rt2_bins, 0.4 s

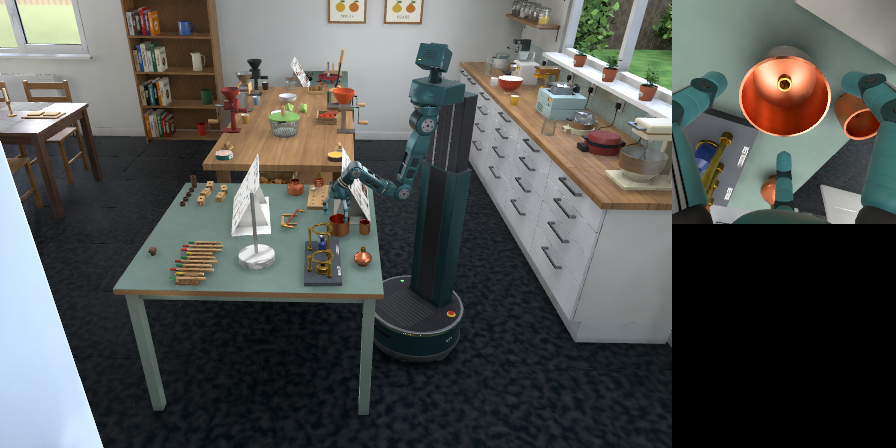R 421 -174 112, 0 -1 -100, -74 67 0, 115, tips 0 -66 153, 57 33 153, -57 33 153. Base. Camera 1718 1507 1230, -53 -70 -48, -80 60 1

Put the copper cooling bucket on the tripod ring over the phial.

0 127 128 110 130 127 128 56 128 128 128 128 128 128 128 128 128 128 128 128
